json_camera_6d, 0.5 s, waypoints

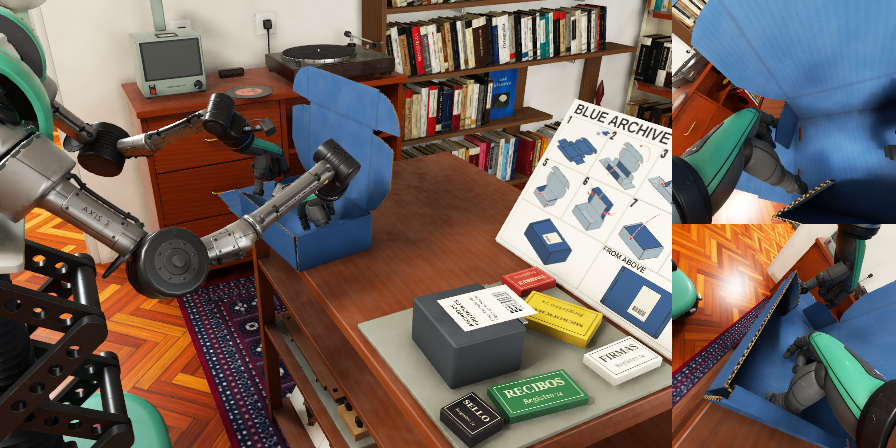R -36 27 1152, 14 85 51, -50 -39 77, 41, tips 17 9 124, 15 86 125, 6 43 74, -10 40 66, -22 39 60. L -134 -72 1273, 11 91 40, -53 39 -75, 68, tips 17 10 124, 15 -103 125, 6 -43 74, -10 -40 66, -21 -39 60. Base. Camera 1298, -2 -89 -46
{"right": {"position": [-0.036, 0.027, 1.152], "rotation": [-0.852, 0.370, -0.371, -0.504, -0.386, 0.773], "gripper": 0.041, "thumb": [0.017, 0.009, 0.124], "index": [0.015, 0.086, 0.125], "middle": [0.006, 0.043, 0.074], "ring": [-0.010, 0.040, 0.066], "little": [-0.022, 0.039, 0.060]}, "left": {"position": [-0.134, -0.072, 1.273], "rotation": [0.840, 0.131, -0.526, -0.531, 0.394, -0.750], "gripper": 0.068, "thumb": [0.017, 0.010, 0.124], "index": [0.015, -0.103, 0.125], "middle": [0.006, -0.043, 0.074], "ring": [-0.010, -0.040, 0.066], "little": [-0.021, -0.039, 0.060]}, "base": [0.000, 0.000, 0.000]}

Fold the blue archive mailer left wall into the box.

{"right": {"position": [-0.037, 0.040, 1.157], "rotation": [-0.853, 0.360, -0.378, -0.505, -0.383, 0.773], "gripper": 0.047, "thumb": [0.018, 0.006, 0.124], "index": [0.016, 0.091, 0.125], "middle": [0.006, 0.042, 0.076], "ring": [-0.010, 0.040, 0.066], "little": [-0.021, 0.039, 0.060]}, "left": {"position": [-0.175, -0.102, 1.317], "rotation": [0.621, 0.095, -0.778, -0.753, 0.350, -0.557], "gripper": 0.071, "thumb": [0.015, 0.011, 0.124], "index": [0.015, -0.104, 0.124], "middle": [0.006, -0.044, 0.075], "ring": [-0.010, -0.041, 0.066], "little": [-0.021, -0.039, 0.060]}, "base": [0.000, 0.000, 0.000]}
